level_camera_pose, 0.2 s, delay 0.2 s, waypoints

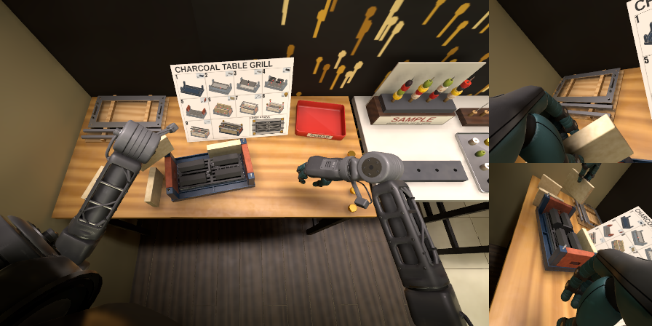R 203 662 231, 0 100 2, -90 -1 44, 20, tips 15 29 124, 24 65 125, 6 64 125, -10 40 66. L -292 609 322, -3 100 2, 70 4 -71, 17, tips 15 -29 124, 25 -60 126, 6 -62 125, -10 -42 56. Base. Head 35 66. Camera 825, 0 91 40, 100 0 0
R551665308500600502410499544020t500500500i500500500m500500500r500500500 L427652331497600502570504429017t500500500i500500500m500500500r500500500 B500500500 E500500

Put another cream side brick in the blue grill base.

R551665308500600502410499544021t500499500i499500500m499500500 L444653340499600503532503405002t503479493i497512496m500509496 E498500
